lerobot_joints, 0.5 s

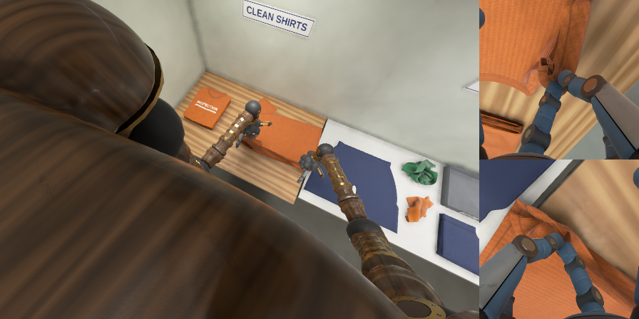R joints 37 32 -89 68 34 -72 -61, 608 -124 878, 0 0 -100, -18 98 0, 0, tips 0 -6 179, 115 0 177, 0 11 181, -120 0 176. L joints -72 -7 72 100 6 -97 82, 525 292 984, 1 1 -100, -15 -99 -1, 0, tips 0 11 182, 115 0 177, 0 -6 182, -115 0 177. Torso joints 720. Base. Head 38 70. Camera 80 33 1937, 26 21 -94, 61 -79 0
{"right_j1.pos": 37.2, "right_j2.pos": 32.2, "right_j3.pos": -88.8, "right_j4.pos": 68.4, "right_j5.pos": 33.8, "right_j6.pos": -72.3, "right_j7.pos": -60.7, "right_grip.pos": 0, "right_thumb_x.pos": 0.0, "right_thumb_y.pos": -6.5, "right_thumb_z.pos": 179.4, "right_index_x.pos": 115.4, "right_index_y.pos": 0.0, "right_index_z.pos": 176.9, "right_middle_x.pos": 0.1, "right_middle_y.pos": 11.2, "right_middle_z.pos": 181.4, "right_ring_x.pos": -120.5, "right_ring_y.pos": 0.0, "right_ring_z.pos": 175.6, "left_j1.pos": -71.6, "left_j2.pos": -7.0, "left_j3.pos": 71.6, "left_j4.pos": 100.2, "left_j5.pos": 6.3, "left_j6.pos": -97.4, "left_j7.pos": 82.2, "left_grip.pos": 0, "left_thumb_x.pos": 0.0, "left_thumb_y.pos": 11.5, "left_thumb_z.pos": 182.3, "left_index_x.pos": 115.4, "left_index_y.pos": 0.0, "left_index_z.pos": 176.8, "left_middle_x.pos": 0.2, "left_middle_y.pos": -6.2, "left_middle_z.pos": 182.1, "left_ring_x.pos": -115.2, "left_ring_y.pos": 0.0, "left_ring_z.pos": 177.0, "t1.pos": 720.1, "forward.pos": 0.0, "left.pos": 0.0, "turn_left.pos": 0.0, "pan.pos": 37.6, "tilt.pos": 70.3}

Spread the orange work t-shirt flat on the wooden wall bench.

{"right_j1.pos": 41.1, "right_j2.pos": 30.5, "right_j3.pos": -91.5, "right_j4.pos": 70.9, "right_j5.pos": 31.9, "right_j6.pos": -72.7, "right_j7.pos": -60.5, "right_grip.pos": 0, "right_thumb_x.pos": 0.0, "right_thumb_y.pos": 20.3, "right_thumb_z.pos": 161.0, "right_index_x.pos": 115.4, "right_index_y.pos": 0.0, "right_index_z.pos": 176.6, "right_middle_x.pos": 0.2, "right_middle_y.pos": -28.9, "right_middle_z.pos": 149.9, "right_ring_x.pos": -120.3, "right_ring_y.pos": 0.0, "right_ring_z.pos": 175.7, "left_j1.pos": -68.7, "left_j2.pos": -14.7, "left_j3.pos": 62.3, "left_j4.pos": 103.5, "left_j5.pos": 13.1, "left_j6.pos": -96.0, "left_j7.pos": 90.9, "left_grip.pos": 0, "left_thumb_x.pos": 0.0, "left_thumb_y.pos": -20.2, "left_thumb_z.pos": 160.9, "left_index_x.pos": 116.0, "left_index_y.pos": 0.0, "left_index_z.pos": 176.4, "left_middle_x.pos": 0.2, "left_middle_y.pos": 36.5, "left_middle_z.pos": 151.7, "left_ring_x.pos": -115.0, "left_ring_y.pos": 0.0, "left_ring_z.pos": 177.5, "t1.pos": 719.7, "forward.pos": -0.2, "left.pos": -0.2, "turn_left.pos": 0.0, "pan.pos": 37.6, "tilt.pos": 70.3}
